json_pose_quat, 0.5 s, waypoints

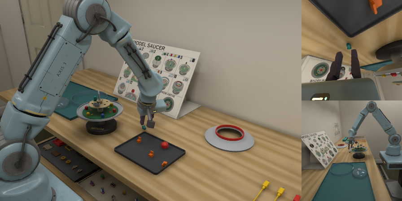R 536 -9 46, 14 32 -94, -92 39 0, 23. Base. Camera -133 -666 552, 67 62 -41, 68 -74 0
{"arm": {"position": [0.536, -0.009, 0.046], "rotation": [0.146, -0.543, 0.821, 0.095], "gripper": 0.023}, "base": [0.000, 0.000, 0.000]}

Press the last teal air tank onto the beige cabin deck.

{"arm": {"position": [0.538, -0.007, 0.037], "rotation": [0.146, -0.540, 0.824, 0.094]}}
